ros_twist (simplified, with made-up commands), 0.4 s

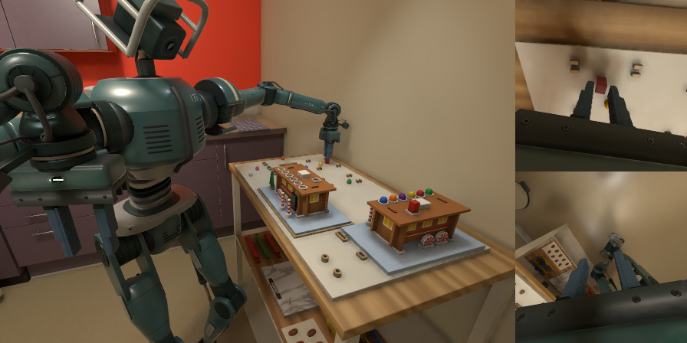R 310 -301 223, 0 0 -100, -76 -65 0, 40. L 246 721 55, 0 0 -100, 72 -69 0, 23. Base. Camera 660 -399 446, -55 75 -38, 81 59 0

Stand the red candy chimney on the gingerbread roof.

right_twist: {linear: {x: 0.000, y: 0.000, z: 0.000}, angular: {x: 0.00, y: 0.00, z: 0.00}}
right_gripper: {position: 0.040}
left_twist: {linear: {x: -0.001, y: 0.000, z: -0.039}, angular: {x: 0.00, y: 0.00, z: 0.02}}
left_gripper: {position: 0.012}
cmd_vel: {linear: {x: 0.000, y: 0.000}, angular: {z: 0.000}}
